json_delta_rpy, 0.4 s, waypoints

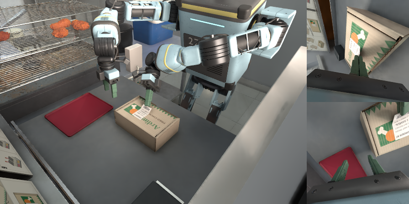R 566 -193 136, 0 0 -100, 18 98 0, 60. L 487 -37 103, 68 41 -61, -67 0 -74, 0. Base. Camera 979 409 630, -60 -51 -61, -66 75 3

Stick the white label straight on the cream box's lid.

{"right": {"position": {"x": 0.3, "y": 0.9, "z": -0.4}, "rotation": {"roll": 0.0, "pitch": 0.0, "yaw": -0.5}, "grip": 0.18}, "left": {"position": {"x": -0.2, "y": -0.1, "z": -0.4}, "rotation": {"roll": 0.6, "pitch": 0.5, "yaw": 0.4}, "grip": 0.15}, "base": {"forward": -0.3, "left": -0.1, "turn_left": 0.0}}
